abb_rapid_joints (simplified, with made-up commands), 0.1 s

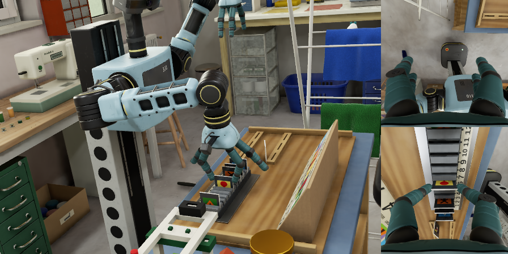R joints 114 65 -106 78 -74 96 14, 503 -411 68, 0 13 -99, -100 2 1, 42, tips 19 -29 131, 19 29 132, -19 92 115, -19 -92 115. L joints 160 37 -114 93 -35 109 -36, 341 161 310, 0 0 -100, 0 -100 0, 112, tips 19 66 131, 19 -66 131, -19 -66 131, -19 66 131. Torso joints 524. Base. Camera 891 -1329 560, -43 84 -35, 90 41 -12
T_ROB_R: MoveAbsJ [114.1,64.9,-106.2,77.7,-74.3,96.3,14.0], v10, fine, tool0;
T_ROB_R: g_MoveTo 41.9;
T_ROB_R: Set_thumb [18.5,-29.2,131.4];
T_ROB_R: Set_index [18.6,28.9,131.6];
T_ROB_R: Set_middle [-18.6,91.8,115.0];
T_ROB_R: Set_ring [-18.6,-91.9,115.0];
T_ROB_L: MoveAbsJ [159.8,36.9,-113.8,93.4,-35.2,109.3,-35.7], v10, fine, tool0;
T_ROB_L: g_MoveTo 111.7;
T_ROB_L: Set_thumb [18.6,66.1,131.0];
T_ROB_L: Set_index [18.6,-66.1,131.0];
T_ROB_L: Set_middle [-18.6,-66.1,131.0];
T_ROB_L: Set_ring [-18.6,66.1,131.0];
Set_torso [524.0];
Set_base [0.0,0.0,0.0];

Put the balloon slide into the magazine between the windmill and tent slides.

T_ROB_R: g_MoveTo 27.2;
T_ROB_R: Set_thumb [18.5,-22.8,130.6];
T_ROB_R: Set_index [18.6,17.0,129.4];
T_ROB_R: Set_middle [-18.6,91.2,115.7];
T_ROB_R: Set_ring [-18.6,-91.2,115.7];
Set_base [-0.2,0.2,0.0];
